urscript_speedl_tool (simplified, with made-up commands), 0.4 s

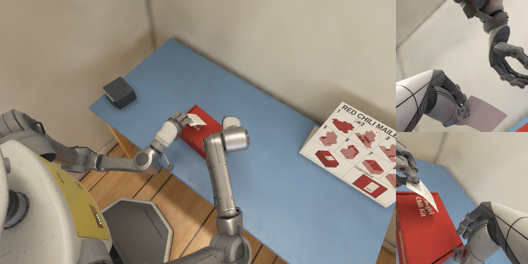R 140 859 423, 0 100 2, 14 -2 99, 27, tips 15 30 134, 25 72 135, 7 73 135, -11 74 131. L -19 827 470, 49 44 75, -32 89 -32, 0, tips 18 -45 134, 25 -58 135, 7 -57 136, -11 -55 130. Base. Camera 1828, 3 89 45, 100 -3 0

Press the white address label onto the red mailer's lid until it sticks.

right: speedl(in_tool([-0.045, 0.048, 0.016, 0.05, 0.03, -0.70]), a=5)
right: rq_move(179)
right: set_thumb([0.000, 0.000, 0.000])
right: set_index([0.000, 0.000, 0.000])
right: set_middle([0.000, 0.000, 0.000])
right: set_ring([0.000, 0.000, 0.000])
left: speedl(in_tool([0.113, -0.021, 0.050, 0.03, -0.25, 0.04]), a=5)
left: rq_move(255)
left: set_thumb([0.000, 0.000, 0.000])
left: set_index([0.000, 0.000, 0.000])
left: set_middle([0.000, 0.000, 0.000])
left: set_ring([0.000, 0.000, 0.000])
set_base([0.000, 0.000, 0.000])
